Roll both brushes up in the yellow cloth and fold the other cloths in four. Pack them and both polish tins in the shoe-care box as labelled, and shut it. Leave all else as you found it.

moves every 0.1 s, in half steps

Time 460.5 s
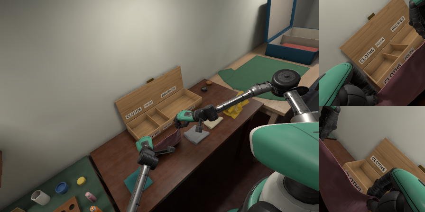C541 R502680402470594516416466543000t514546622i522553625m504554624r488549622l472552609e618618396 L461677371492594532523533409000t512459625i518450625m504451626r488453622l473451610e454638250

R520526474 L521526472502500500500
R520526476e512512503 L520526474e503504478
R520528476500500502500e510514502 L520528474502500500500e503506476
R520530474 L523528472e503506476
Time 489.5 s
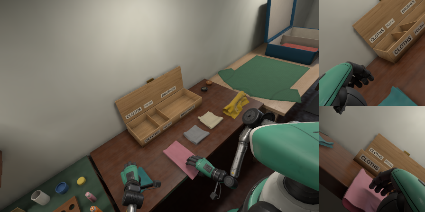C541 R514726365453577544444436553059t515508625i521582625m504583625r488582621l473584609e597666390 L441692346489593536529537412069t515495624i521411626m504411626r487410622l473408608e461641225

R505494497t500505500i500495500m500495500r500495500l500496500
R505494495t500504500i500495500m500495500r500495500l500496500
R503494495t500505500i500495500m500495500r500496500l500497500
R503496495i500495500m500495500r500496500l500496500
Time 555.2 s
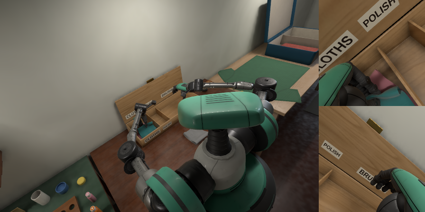C541 R509680474481595524440469574079t515500625i521594625m503594625r487594621l472596607e615641420 L442711446514597482558477422000t514466624i524452625m503450626r487453622l472451609e445654350

L493510511498498500500
L493508511498498500500e523486517
L494508509e520484519
L492506508498498500500e521488515
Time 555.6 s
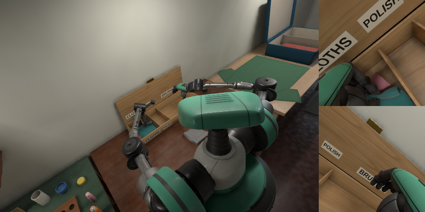C541 R509680474481595524440469574079t515500625i521594625m503594625r487594621l472596607e615641420 L440713448515597480559475423000t514466624i524452625m503450626r487453622l472451609e450652354

L494506507
L497504505
L497502503
hold
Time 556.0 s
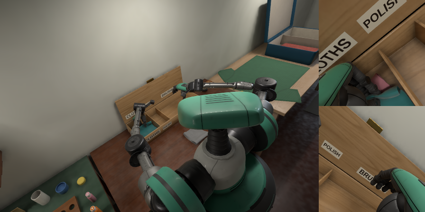C541 R509680474481595524440469574079t515500625i521594625m503594625r487594621l472596607e615641420 L439714449515597480559475423000t514466624i524452625m503450626r487453622l472451609e453651356

hold
hold
L500498500502500500500t503478492i496511495m501506497r500499500
L500498502505500503500t502485496i497505498m501502498r500496500l500497500
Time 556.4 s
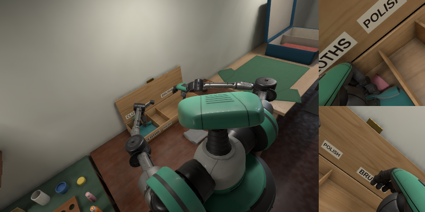C541 R509680474481595524440469574079t515500625i521594625m503594625r487594621l472596607e615641420 L439714449515597480559475423000t514465624i523452625m503450626r487453622l472451609e453651355

L498498502509502506500t501496499i498494500m501494499r500493500l500492500
L496498501510502509500t501497500i499494500r500493500l500492500
L496496501514502509500t501503500i499490499m500490499r500491500l500491500
L496496501514500511500t501501500m500495500r500495500l500495500
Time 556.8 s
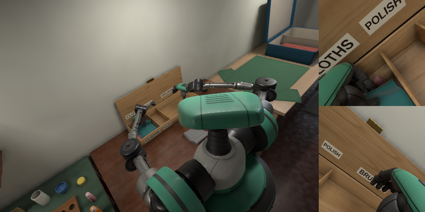C541 R509680474480595524440469574079t515500625i521594625m503594625r487594621l472596607e615641420 L438714450509599489559486421007t515465624i521443625m504442625r487443622l473441609e447653352

L496498501514500511500t501505500i500492500m500494501r500493500l500493500
L498498502514502509500t500503500i500497501m500498501l500496500
L494498501514500509500t500503500i500498500m500498500r500496500l500496500
L494498501516500510500t500502500i500499500m500499500
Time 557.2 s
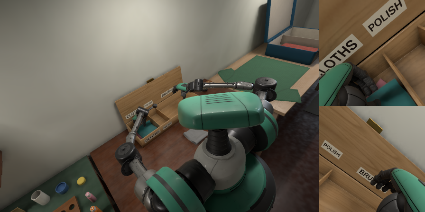C541 R509680474480595524440469574079t515500625i521594625m503594625r487594621l472596607e615641420 L437713451502600497560496420015t515468624i521438625m504438625r487438622l472436609e442654348

L492500500516500512500m500499500
L492500500516500512500m500499500r500499500l500499500
L492498500516500512500e481500483
L488498499518500512500e481500483
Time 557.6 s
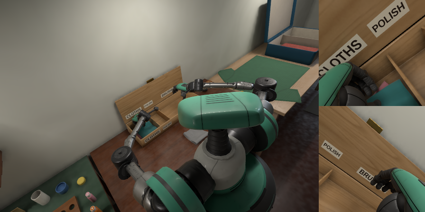C541 R509680474480595524440469574079t515500625i521594625m503594625r487594621l472596607e615641420 L435713451493599510559512420016t515469624i521437625m504439625r487437622l472435609e438655344

L488498499516500512500m500498500
L488498499514500509500
L490498500511500507500m500496501
R500500500 L490498500507500506500
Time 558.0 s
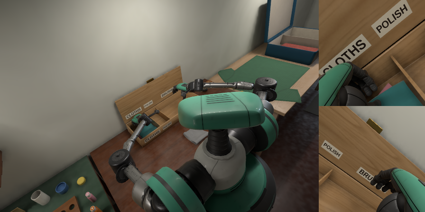C541 R509680474480595524440469574079t515500625i521594625m503594625r487594621l472596607e615641420 L434713451487597518558522421016t515469624i521437625m504439625r487436622l472434609e435656341

L494494501503498503500m499495501
L496488499
L498478498502500500500
L498472498
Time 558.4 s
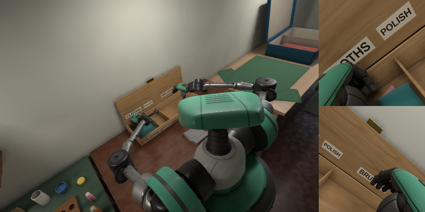C541 R509680474481595524440469574079t515500625i521594625m503594625r487594621l472596607e615641420 L433710451485597520558525422018t515469624i521437625m503434626r487436622l472434609e434656340

L500468498m500502500
L501464496
L503464497500500500500
L501464494t500502500i500499500m501500500r500499500l500499500
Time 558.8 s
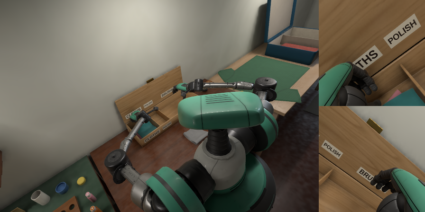C541 R509680474481595524440469574079t515500625i521594625m503594625r487594621l472596607e615641420 L433703451485597521558525422017t515469624i521437625m504436626r487436622l472434609e433653339

L502468492e489480493
L503468486t500503500i500497500m500497500r500497500l500497500
L504468481498500500500t500503500i500497500r500497500l500497500
L506466475m500497500r500497500l500497500
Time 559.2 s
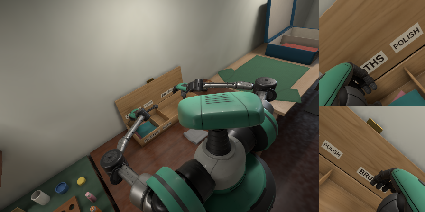C541 R509680474481595524440469574079t515500625i521594625m503594625r487594621l472596607e615641420 L433697447485597520558525422023t515472624i521434625m504434626r487433622l472432609e430650337

L507466469497500497500t500504500i500496500m500496500r500496500l500496500
L510468467497500497500t500503500i500497500m500498500r500498500l500497500
L507470469497500497500t500506500i500494500m500495500r500495500l500495500
L507474469497500497500t500503500i500498500m500498500r500498500l500498500
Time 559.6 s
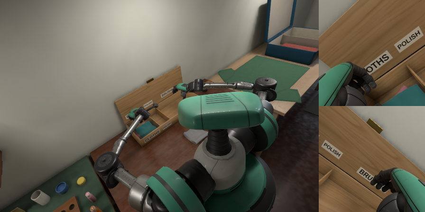C541 R509680474480595524440469574079t515500625i521594625m503594625r487594621l472596607e615641420 L435691442486597519558523422030t515476624i521430625m504431626r487430622l472428609e426647333

L506476475t500505500i500495500m500495500r500495500l500495500
L504480481496500499500i500497500
L503488488
hold
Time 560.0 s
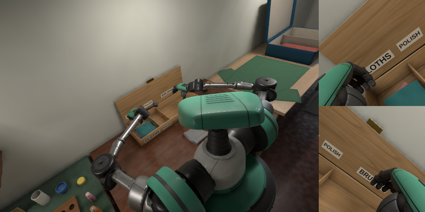C541 R509680474481595524440469574079t515500625i521594625m503594625r487594621l472596607e615641420 L436687437487598517558521421040t515480624i521426625m504426626r487425622l472423609e424645330

hold
hold
B499499500
B496495500
B492490500
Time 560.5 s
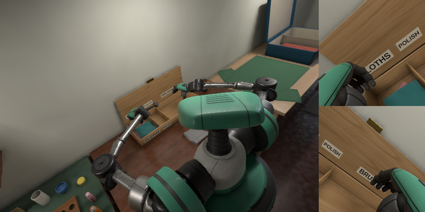C541 R509680474481595524440469574079t515500625i521594625m503594625r487594621l472596607e616641420 L437688437488598516558521421040t515481624i521426625m504426626r487425622l472423609e425645330

B488484500
B484479500
B480474500
B476470501
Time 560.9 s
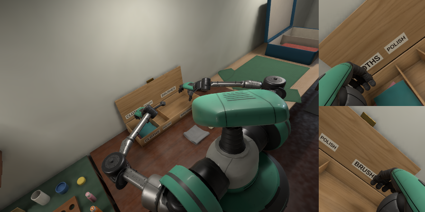C541 R521680474481595524440469574079t515500625i521594625m503594625r487594621l472596607e626641420 L449688438488598516558521421040t515481624i521426625m504426626r487425622l472423609e435645331

B473466501
B470463500
B469461500
B467459500
